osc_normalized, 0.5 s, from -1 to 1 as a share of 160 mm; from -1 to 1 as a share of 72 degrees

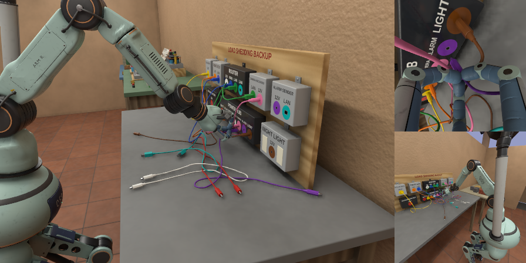R 648 -1 73, 76 25 -60, -63 6 -78, 2, tips 0 -6 130, 10 4 132, -9 3 132. Base. Camera 319 -869 424, 22 91 -35, 97 -25 -4

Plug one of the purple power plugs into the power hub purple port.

[0.019, -0.006, -0.004, 0.008, -0.019, -0.042, 1.00, 0.000, 0.000, 0.000, 0.000, 0.000, 0.000, 0.000, 0.000, 0.000, 0.000, 0.000, 0.000]
